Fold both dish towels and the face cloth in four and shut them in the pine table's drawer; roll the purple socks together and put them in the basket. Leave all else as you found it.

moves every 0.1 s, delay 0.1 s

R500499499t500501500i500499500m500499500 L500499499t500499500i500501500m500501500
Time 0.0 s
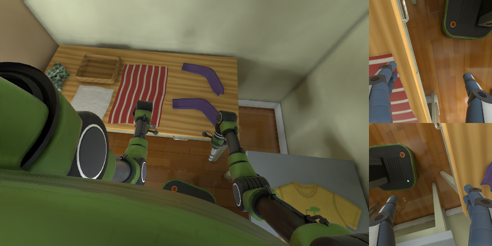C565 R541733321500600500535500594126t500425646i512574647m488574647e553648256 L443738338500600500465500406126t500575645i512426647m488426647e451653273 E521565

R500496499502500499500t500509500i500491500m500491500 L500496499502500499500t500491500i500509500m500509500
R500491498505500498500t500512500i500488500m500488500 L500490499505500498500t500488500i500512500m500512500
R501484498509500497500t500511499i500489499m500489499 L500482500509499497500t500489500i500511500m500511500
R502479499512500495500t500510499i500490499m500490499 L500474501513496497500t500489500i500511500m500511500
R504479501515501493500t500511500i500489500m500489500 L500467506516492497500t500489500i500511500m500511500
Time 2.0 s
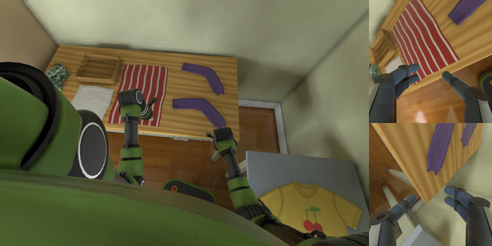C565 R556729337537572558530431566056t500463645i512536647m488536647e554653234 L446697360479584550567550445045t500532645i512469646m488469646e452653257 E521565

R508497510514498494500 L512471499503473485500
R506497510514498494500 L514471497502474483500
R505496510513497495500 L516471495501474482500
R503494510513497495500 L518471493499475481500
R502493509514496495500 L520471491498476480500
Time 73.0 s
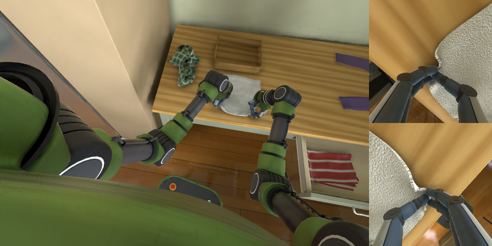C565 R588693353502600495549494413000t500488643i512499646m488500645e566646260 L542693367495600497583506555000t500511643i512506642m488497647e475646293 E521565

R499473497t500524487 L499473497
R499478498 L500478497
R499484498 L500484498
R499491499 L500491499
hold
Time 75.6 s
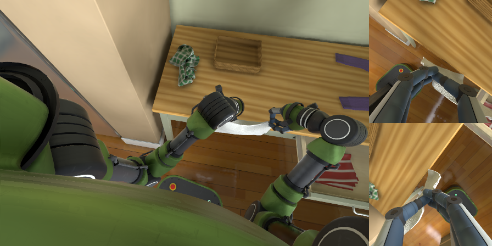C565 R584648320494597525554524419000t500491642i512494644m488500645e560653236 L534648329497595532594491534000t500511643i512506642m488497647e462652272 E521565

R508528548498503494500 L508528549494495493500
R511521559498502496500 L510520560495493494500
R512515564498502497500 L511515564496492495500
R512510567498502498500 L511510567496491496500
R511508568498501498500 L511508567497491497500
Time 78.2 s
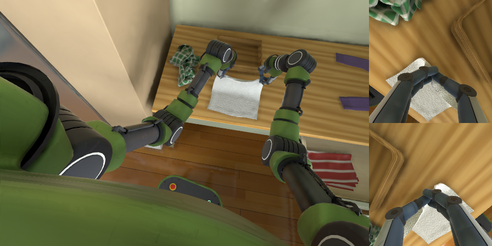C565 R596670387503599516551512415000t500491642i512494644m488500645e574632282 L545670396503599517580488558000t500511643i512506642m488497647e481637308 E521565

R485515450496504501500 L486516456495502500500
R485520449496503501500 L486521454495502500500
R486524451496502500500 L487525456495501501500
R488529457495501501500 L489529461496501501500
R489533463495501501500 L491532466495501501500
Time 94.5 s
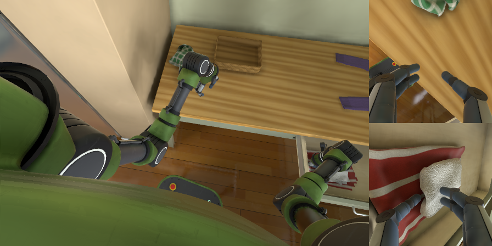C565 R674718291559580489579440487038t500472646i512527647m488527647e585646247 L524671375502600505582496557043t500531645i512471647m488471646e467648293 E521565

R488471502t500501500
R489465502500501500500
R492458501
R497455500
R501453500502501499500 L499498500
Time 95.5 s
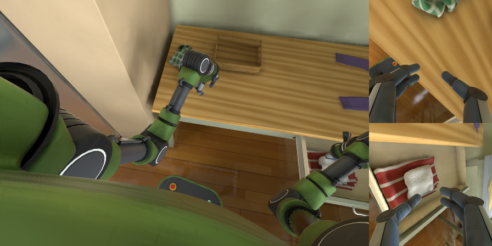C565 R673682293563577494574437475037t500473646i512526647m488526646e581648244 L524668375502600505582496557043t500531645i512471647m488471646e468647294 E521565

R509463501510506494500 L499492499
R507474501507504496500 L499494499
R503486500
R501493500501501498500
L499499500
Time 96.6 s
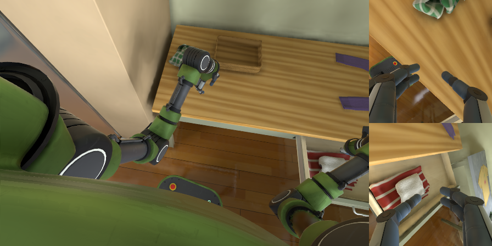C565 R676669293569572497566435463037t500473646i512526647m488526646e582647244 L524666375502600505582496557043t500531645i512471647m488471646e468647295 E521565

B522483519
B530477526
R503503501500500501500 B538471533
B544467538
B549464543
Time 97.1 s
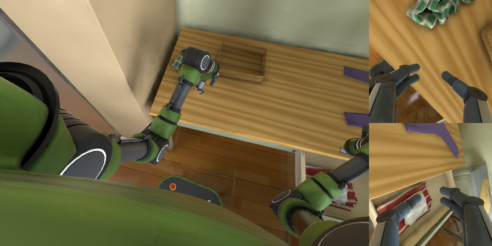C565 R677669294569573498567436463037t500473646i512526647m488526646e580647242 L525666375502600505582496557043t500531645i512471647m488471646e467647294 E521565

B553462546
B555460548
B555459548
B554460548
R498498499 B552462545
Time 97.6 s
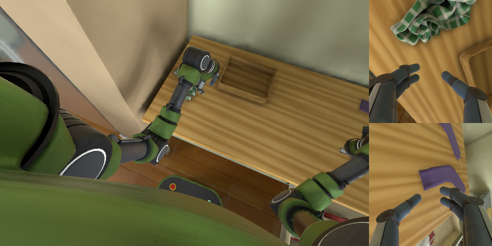C565 R676669293568573497567436463037t500473646i512526647m488526646e579647241 L524666375502600505582496557043t500531645i512471647m488471646e466647293 E521565

B547466541
B541470537
B535474531
B527479524
B518486516
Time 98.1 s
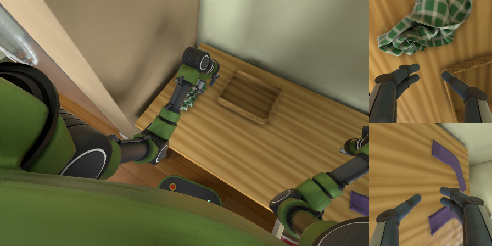C565 R676669293568573497567436463037t500473646i512526647m488526646e580647242 L524666374502600505582496557043t500531645i512471647m488471646e467647293 E521565

B509493509
hold
hold
hold
hold
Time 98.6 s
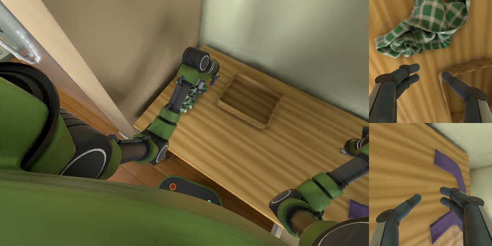C565 R676669293569573498567436462037t500473646i512526647m488526646e582648244 L524665375502600505582496557043t500531645i512471647m488471646e469647295 E521565

hold
hold
hold
hold
hold
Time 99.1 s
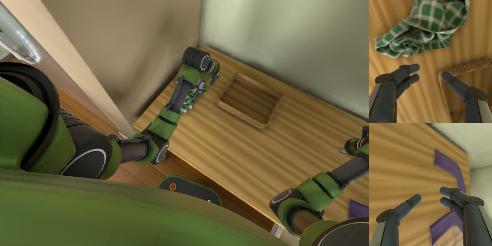C565 R676669293568573497567436463037t500473646i512526647m488526646e582647244 L524666375502600505582496557043t500531645i512471647m488471646e468647295 E521565

hold
hold
R497499505500499500500 L497500499
R493499512500498501500 L494500498500501500500
R488499524500496502500 L488501497500502501500
R483500535501494503500 L483503496501503501500
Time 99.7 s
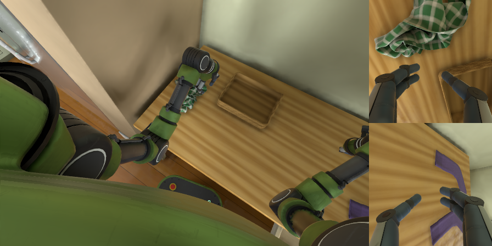C565 R676669295568573498567436463037t500473646i512526647m488526646e582647245 L524666374502600505582496557043t500531645i512471647m488471646e468647294 E521565

R478500547501492503500 L479504495501504502500
R474501555501490504500 L476505494501505502500
R470501558501489504500 L475504494501506502500
R468500558501489504500 L474505494500506502500
R466500556501490504500 L475504493500506502500
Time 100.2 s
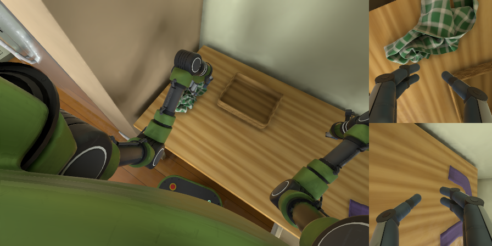C565 R667670315564576506574440471037t500473646i512526647m488526646e583645252 L515668373500600506586497552043t500531645i512471647m488471646e464649291 E521565

R463499555501490504500 L475503493501506501500
R460499553500490504500 L476503492501506501500
R458499552500489504500 L477503492501505501500
R456499550500489504500 L478503492501505502500
R455498548500490504500 L478502492501505501500
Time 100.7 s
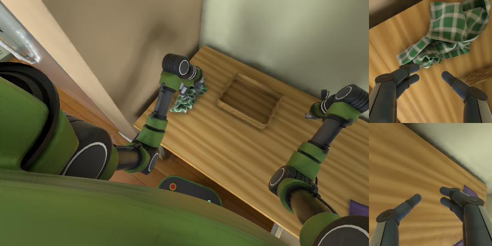C565 R651670339558580516581444483037t500473646i512526647m488526646e582642262 L505669370498600507590499544043t500531645i512471647m488471646e460651286 E521565

R452498546500490504500 L479502491501506501500
R451498544500490504500 L480502491501506501500
R448498541499490504500 L481502490501506501500
R447497539499490504500 L481502490502506501500
R445497537499490504500 L481501490502506501500
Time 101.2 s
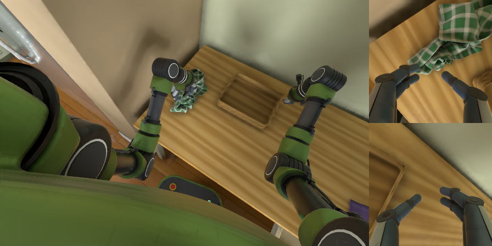C565 R630670359551583523586449496037t500473646i512526647m488526646e578638272 L496671366497600509593499536043t500531645i512471647m488471646e456652281 E521565

R444496536499490504500 L482501490502506501500
R442496533499490504500 L483500490501506500500
R441496531499490504500 L484500490501505500500
R440496527498490504500 L484500490502505500500
R439495525498491504500 L485499489502506500500
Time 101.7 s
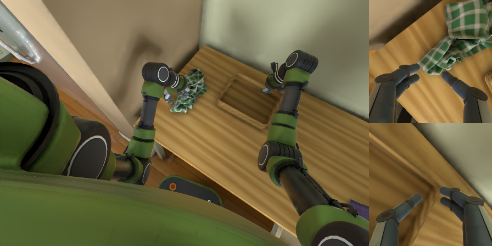C565 R605669375542586528588454510037t500473646i512526647m488526646e572634281 L489671362498599512596499528043t500531645i512471647m488471646e454653275 E521565

R438496522498491504500 L485499489502506500500
R437495521498491504500 L486499489502506500500
R436495518498490503500 L486500488502506501500
R436494516498490503500 L487499488503506500500
R435495512498490503500 L488498488503505500500
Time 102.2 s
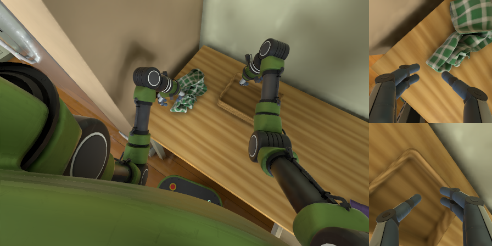C565 R578667385533589530588459524037t500473646i512526647m488526646e563629289 L483671358499599515598498519043t500531645i512471647m488471646e452653269 E521565

R435494510498491503500 L489497488503505500500
R434494507497491503500 L489497489502506500500
R434494506497491503500 L489498489502506500500
R434494503497491503500 L490497489502506499500
R434494500498491503500 L491497488503505499500
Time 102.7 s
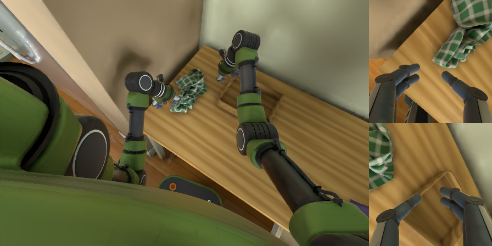C565 R550665390526592531585464538036t500473646i512526647m488526646e553624295 L478670353500598519599498510043t500531645i512471647m488471646e451653263 E521565

R434493496497491503500 L491496488503505499500
R434492493497491503500 L492496487503506500500
R434492491497491502500 L492496487503506500500
R436493490497491502500 L493496488504506500500
R441493490497492502500 L494497489503505499500
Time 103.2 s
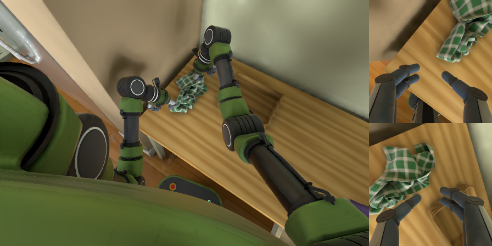C565 R521663389518594529581469550036t500473646i512526647m488526646e541619298 L474669349503597523600496502043t500531645i512471647m488471646e451653258 E521565

R449494491497493502500 L495497490503504499500
R461495493498494502500 L496497493502503500500
R474496495 L497498494501502500500
R486497497
L500499498500501500500
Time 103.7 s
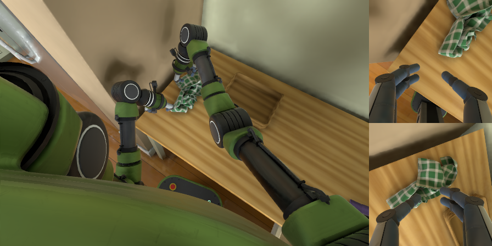C565 R500661386513595528576472559036t500473646i512526647m488526646e532614299 L472668345505596527600496496043t500531645i512471647m488471646e452652253 E521565

R499499498
hold
R501499498500499500500
hold
hold
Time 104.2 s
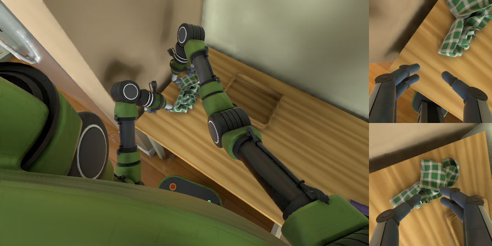C565 R498660386513595527575473560036t500473646i512526647m488526646e531614299 L471668345506596527600496495043t500531645i512471647m488471646e452652253 E521565

hold
hold
L501499499
R502500498 L502499498
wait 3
R501499498501498500500t500503500i500497500m500497500
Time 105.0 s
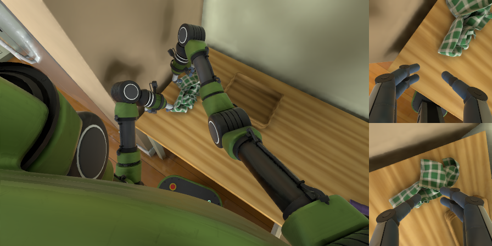C565 R499661385513595527575473560036t500473646i512526647m488526646e531614299 L472668345506596527600496495043t500531645i512471647m488471646e452652253 E521565

R501500498501494500500t500505499i500497500
R502502497503489500500t500514495i500490497m500490497
R503503497504484500500t500504499i500497499m500498499
R503504496505479499500t500497502i500501501m500501501
R504504496506475498500t500493503
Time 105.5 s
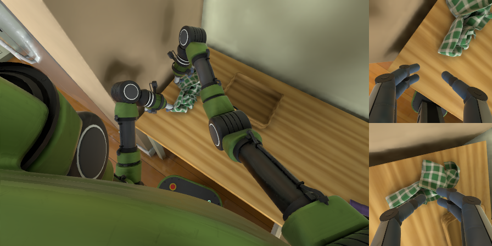C565 R499662385509594532566470569022t500482644i512520645m488520645e532616298 L472668345506596527600496495043t500531645i512471647m488471646e452652253 E521565

R504505496508473497500t500496501i500502501
R504505496509472497500
R504506495509473496500
R504506496510473496500
R504506495510474495500
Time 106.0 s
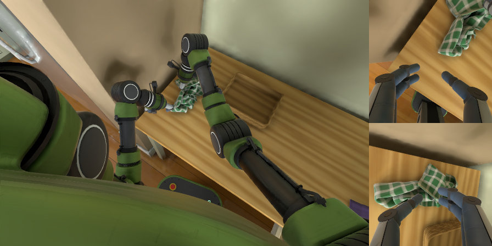C565 R500664384497589545533459585030t500476645i512523647m488523647e533621294 L472668345506596527600496495043t500531645i512471647m488471646e452652253 E521565

R503505496511474494500
R503506495512475493500
R503506496513475492500
R503505496512478493500
R503504496511481493500
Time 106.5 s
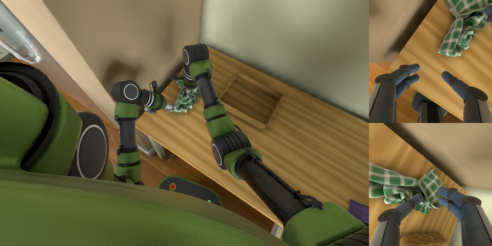C565 R501667383486581556495443582030t500476645i512523647m488523647e535629287 L472668345506596527600496495043t500531645i512471647m488471646e452652253 E521565

R502503497508486495500
R502502497506490496500
hold
hold
hold
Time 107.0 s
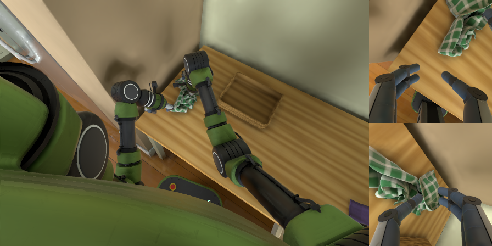C565 R502668383480577561478436573030t500476645i512523647m488523647e536633282 L472668345506596527600496495043t500531645i512471647m488471646e452652253 E521565

hold
R499505502498500499500
R498510505496500498500
R497519509494499497500
R496525511492499497500
R496529510493499498500
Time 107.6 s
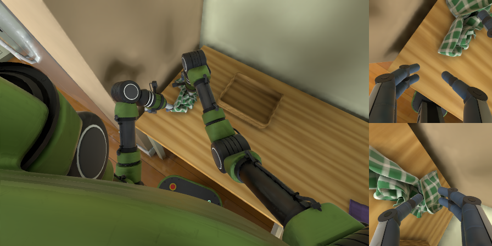C565 R501673385482580557475440576030t500476645i512523647m488523647e535631285 L472668345506596527600496495043t500531645i512471647m488471646e452652253 E521565

R497527508495500498500
R499521505
R500513502499500500500
R500507500
hold
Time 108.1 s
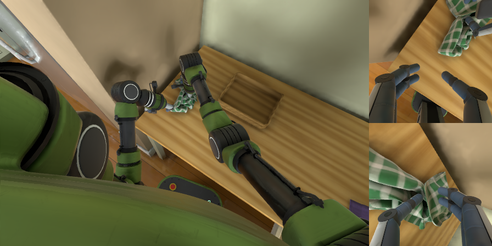C565 R500683388483584552474445580030t500476645i512523647m488523647e533624291 L472668345506596527600496495043t500531645i512471647m488471646e452652253 E521565

hold
hold
R499500502t500504500i500495500m500495500
R499502505500501500500t500505500
R498502507t500505500i500494500m500495500
R498502506t500505500i500494500m500495500
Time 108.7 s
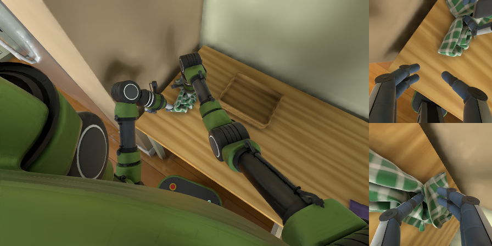C565 R499684389483584552474445580024t500479645i512520647m488520647e532623292 L472668345506596527600496495043t500531645i512471647m488471646e452652253 E521565

Rt500505500i500494500m500495500
Rt500505500i500494500m500495500
R501500498t500505500i500494500m500494500
Rt500505500i500494500m500494500
Rt500505500i500494500m500494500
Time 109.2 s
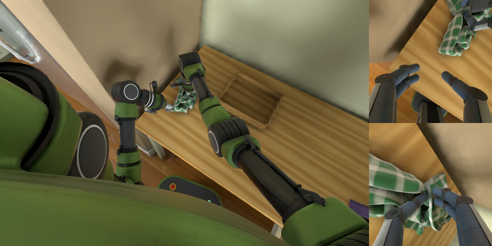C565 R499684390484584552475446580009t500487645i512511647m488513647e532620294 L472668345506596527600496495043t500531645i512471647m488471646e452652253 E521565

R501499498t500505500i500494500m500494500
Rt500505500i500494500m500494500
R501499497t500505500i500494499m500494499
R501500496t500506500m500494500
Rt500507497i500493497m500494498
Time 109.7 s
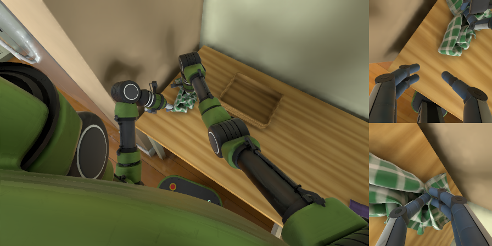C565 R499684390484584552475446580000t500492646i512505648m488505647e532621294 L472668345506596527600496495043t500531645i512471647m488471646e452652253 E521565

R501500497t500519489i500483491m500484492
Rt500529481i500474486m500476486
Rt500532478i500471483m500474484
Rt500530480i500472484m500475485
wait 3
R500498499500502500500
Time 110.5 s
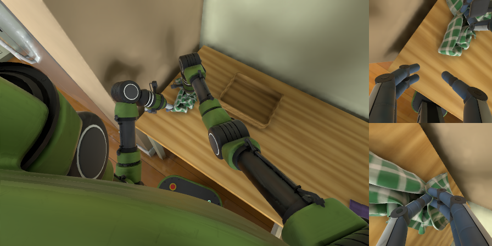C565 R499685389484584552475446580000t500495645i512504647m488503647e532622293 L472668345506596527600496495043t500531645i512471647m488471646e452652253 E521565

R500496498500505501500
R500492497500510501500
R500489496500515502500
R499486496500520503500
R499484496501523504500
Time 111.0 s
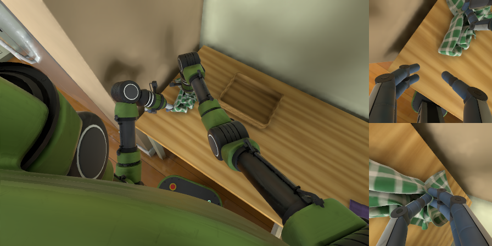C565 R499682389489584553486445583000t500495645i512504648m488502647e532622292 L472668345506596527600496495043t500531645i512471647m488471646e452652253 E521565

R499483496502524504500
R499483495502525504500
R499483495503525504500
R499481495504525505500
R500477495506524505500
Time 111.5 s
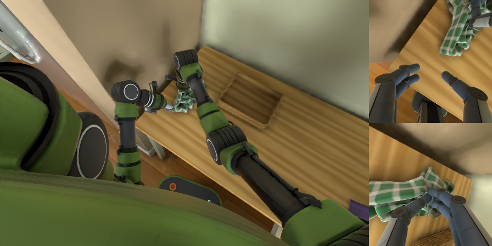C565 R499675388505582557520443580000t500495645i512504648m488502646e531625290 L472668345506596527600496495043t500531645i512471647m488471646e452652253 E521565

R502472494507523506500
R504464493508523507500
R507457492509522509500
R508451491510521510500
R509448492510519511500
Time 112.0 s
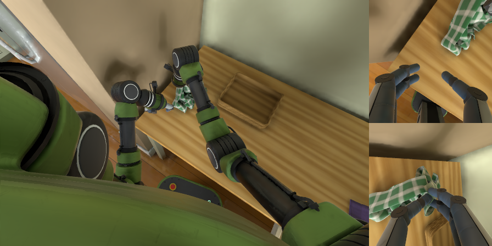C565 R500661385517577562551439561000t500495645i512504648m488501646e531629285 L472668345506596527600496495043t500531645i512471647m488471646e452652253 E521565

R507449492511517513500
R505450493511515516500
R502454494511512518500
R500455495511509520500
R498456495511507520500
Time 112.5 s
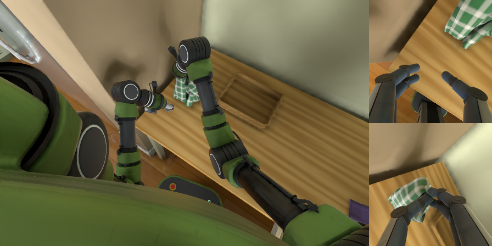C565 R502640383516570569576446537000t500495645i512504648m488501646e534633281 L472668345506596527600496495043t500531645i512471647m488471646e452652253 E521565

R497454495511506520500
R496448496510504519500
R496444495508503517500
R495438495506502514500
R495435495505502512500
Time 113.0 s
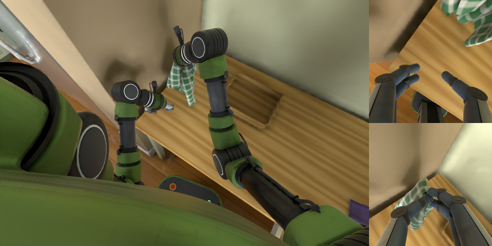C565 R500618382502563578590465525000t500495645i512504648m488501646e536634280 L472668345506596527600496495043t500531645i512471647m488471646e452652253 E521565

R494433495504503510500
R494432494504503509500
R495432493503505510500
R496432492502506512500 L500499499
R498432491501507513500
